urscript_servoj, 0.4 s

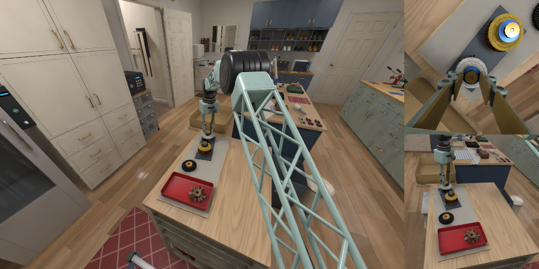R joints -31 56 60 0 64 169, 887 524 126, 0 0 -100, -67 74 0, 41. Torso joints 154. Camera 61 243 719, 75 30 -59, 37 -93 0
servoj([-0.5473, 0.9754, 1.0477, 0.0048, 1.1210, 2.9517])
rq_move(196)
set_torso([0.154])

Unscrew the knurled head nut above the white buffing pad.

rq_move(226)
